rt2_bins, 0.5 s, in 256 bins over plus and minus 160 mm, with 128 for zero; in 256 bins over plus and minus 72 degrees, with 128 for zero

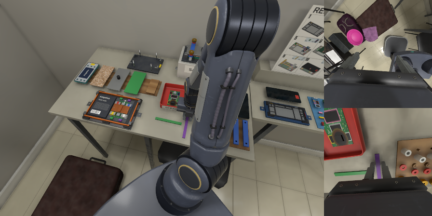R 272 -371 21, 0 0 -100, -77 -64 0, 20. L 275 406 365, 0 0 -100, 0 -100 0, 110. Base. Head -36 56. Camera 29 -42 674, 46 -33 -83, -59 -81 0

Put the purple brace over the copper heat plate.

0 128 128 123 128 128 128 208 128 128 128 128 128 128 0 128 128 128 128 128
